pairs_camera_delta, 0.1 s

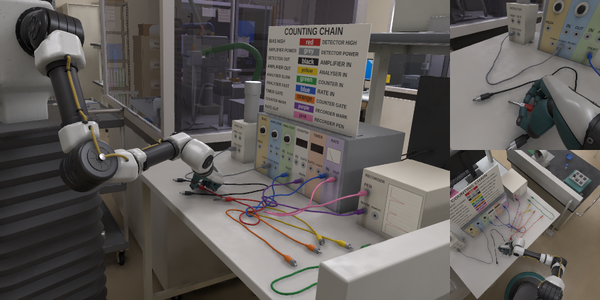R -83 124 1247, -39 70 60, 72 -17 67, 3, tips 19 33 107, 18 57 108, 6 45 62, -10 43 56, -22 42 51. Base. Camera 1266, 3 -96 -27

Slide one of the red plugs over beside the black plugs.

position x=-13 y=+0 z=+11 rotation rx=-0.2 ry=+0.6 rz=+0.2 grip=-3 thumb thumb_x=-1 thumb_y=+7 thumb_z=-4 index index_x=+1 index_y=-7 index_z=-4 middle middle_x=+0 middle_y=-1 middle_z=+1 ring ring_x=+0 ring_y=+0 ring_z=+0 little little_x=+0 little_y=+0 little_z=+0 | base forward=+0 left=+0 turn_left=+0.0
